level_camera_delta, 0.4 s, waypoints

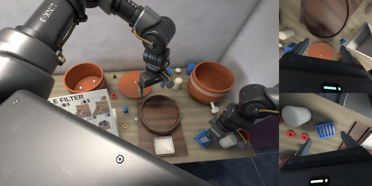R 335 636 181, 0 100 -1, -81 0 -58, 96. L 59 526 356, 0 100 0, -91 0 -42, 102. Base. Head 26 57. Camera 718, 0 84 54, 100 0 0

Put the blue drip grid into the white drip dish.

R499561501501500500500 L500500500 B500500500
